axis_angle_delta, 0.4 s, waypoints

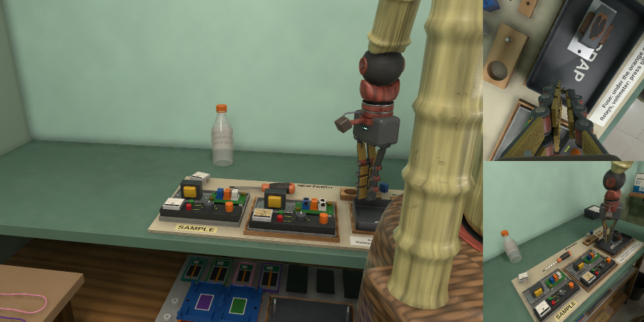R 491 -59 961, 0 -1 -100, -99 -16 1, 6. Base. Camera -277 392 1375, 91 -19 -37, -21 -98 -1

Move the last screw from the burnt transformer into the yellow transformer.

position: 5.5 14.2 1.8; rotation: 0.93 -0.37 -0.04 0.5; gripper: 0.0
base: 0.0 0.0 0.0
